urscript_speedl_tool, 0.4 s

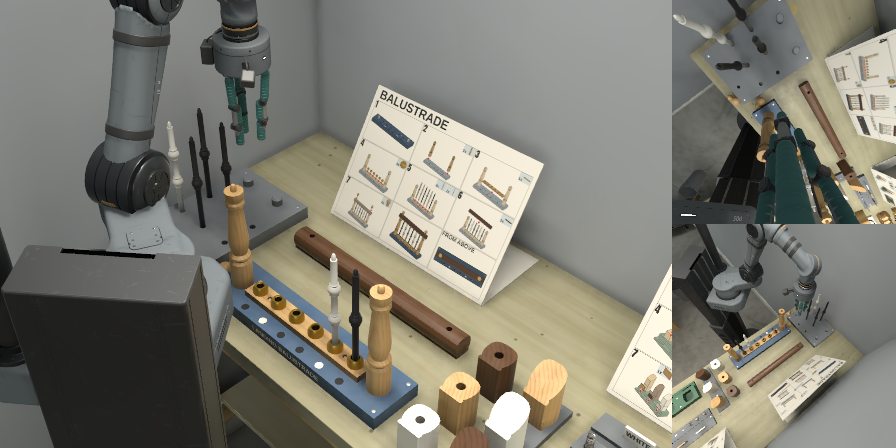R -174 911 1416, 0 100 -1, 59 1 80, 32. Base. Camera 2083, -1 63 78, 100 1 0

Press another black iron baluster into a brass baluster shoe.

speedl(in_tool([0.196, 0.091, 0.027, 0.00, 0.00, 0.00]), a=5)
rq_move(192)
set_base([0.000, 0.000, 0.000])
